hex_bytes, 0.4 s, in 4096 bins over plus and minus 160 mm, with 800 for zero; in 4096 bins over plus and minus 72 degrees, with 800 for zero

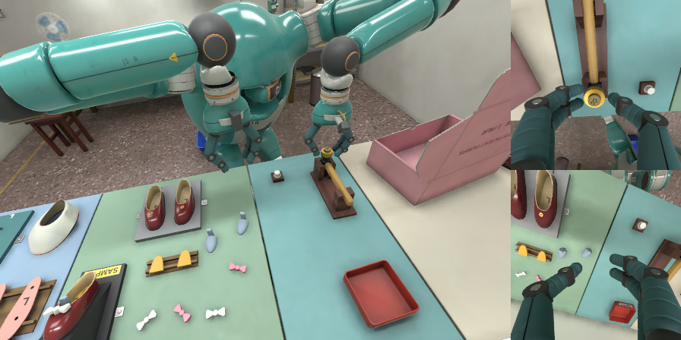R -76 323 376, -1 100 0, 84 1 54, 39, tips 0 -29 146, 12 28 147, -12 28 147. L 149 400 478, 0 100 0, -100 0 -5, 35, tips 0 26 145, 12 -26 146, -12 -26 147. Base. Camera 507, -7 69 72, 99 10 0

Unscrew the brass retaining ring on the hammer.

800800800800800800AFD8008008008008008008008008007EF7F4802800803D66B8F800800800800800800800800800800800800
